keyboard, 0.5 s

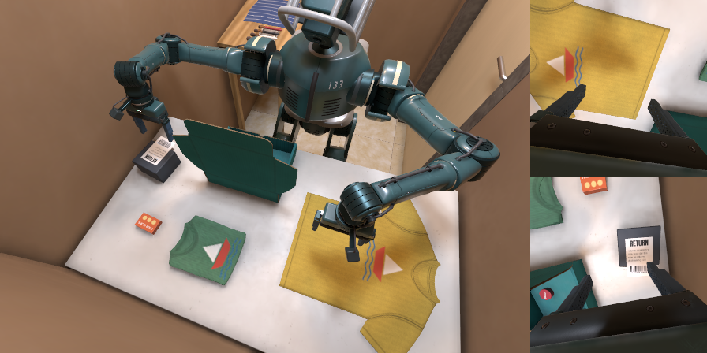R -382 631 527, -5 99 -15, -94 0 35, 96. L 164 660 196, 0 100 0, -94 0 35, 110. Base. Camera 832, -4 87 49, 100 4 0

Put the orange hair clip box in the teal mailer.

R> a33 r5 s88 k3 e1 j1 z3
